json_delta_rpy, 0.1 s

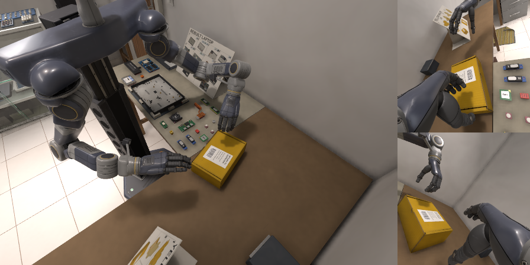R 396 -140 174, 52 39 -77, 61 46 64, 96, tips 15 -11 123, 21 104 125, 4 104 126, -12 105 122, -28 102 103. L 449 158 162, -6 1 -100, -22 97 2, 61, tips 14 -8 124, 22 -84 125, 4 -84 125, -14 -84 122, -27 -85 109. Base. Camera 648 -389 805, -32 53 -78, 87 50 -2

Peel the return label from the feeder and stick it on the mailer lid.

{"left": {"position": {"x": 0.7, "y": 18.2, "z": 7.0}, "rotation": {"roll": -1.1, "pitch": -0.9, "yaw": 1.8}}}
